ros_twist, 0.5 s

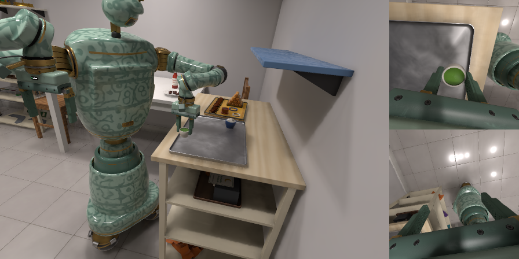R 363 -326 220, 0 0 -100, -82 -58 0, 110. L 435 118 70, 0 0 -100, -93 -38 0, 45. Base. Camera 991 -428 460, -60 66 -44, 71 70 8

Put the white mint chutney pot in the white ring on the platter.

right_twist: {linear: {x: 0.000, y: 0.000, z: 0.000}, angular: {x: 0.00, y: 0.00, z: 0.00}}
right_gripper: {position: 0.110}
left_twist: {linear: {x: -0.021, y: 0.218, z: 0.060}, angular: {x: 0.00, y: 0.00, z: 0.00}}
left_gripper: {position: 0.043}
cmd_vel: {linear: {x: 0.000, y: 0.000}, angular: {z: 0.000}}
